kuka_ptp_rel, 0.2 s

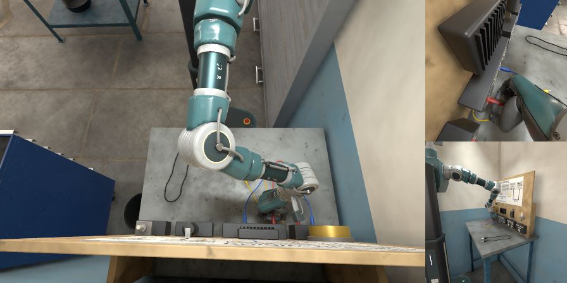R joints 32 71 -70 86 51 -77 -158, 370 -533 872, 40 -34 -85, -90 -30 -31, 2, tips 18 34 107, 18 57 109, 7 45 62, -11 43 55, -23 42 50. Torso joints 867. Base. Camera 232 -627 1705, -18 32 -93, 93 36 -5

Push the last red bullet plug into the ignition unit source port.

PTP_REL {A1 0.02, A2 -0.03, A3 0.00, A4 -0.06, A5 0.01, A6 0.00, A7 -0.04}
GRIP(4.5)
SET_thumb({thumb_x 0.3, thumb_y -2.8, thumb_z 0.7})
SET_index({index_x -0.2, index_y 2.0, index_z 0.4})
